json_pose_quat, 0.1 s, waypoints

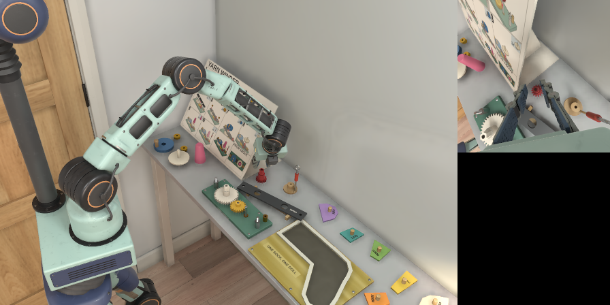R 615 215 86, 10 51 -85, 98 -21 -1, 34. Base. Camera 23 -921 1176, 29 72 -63, 93 -38 0
{"arm": {"position": [0.615, 0.215, 0.086], "rotation": [0.174, -0.748, -0.605, -0.210], "gripper": 0.034}, "base": [0.000, 0.000, 0.000]}

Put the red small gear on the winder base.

{"arm": {"position": [0.615, 0.214, 0.080], "rotation": [0.168, -0.751, -0.602, -0.211], "gripper": 0.044}}
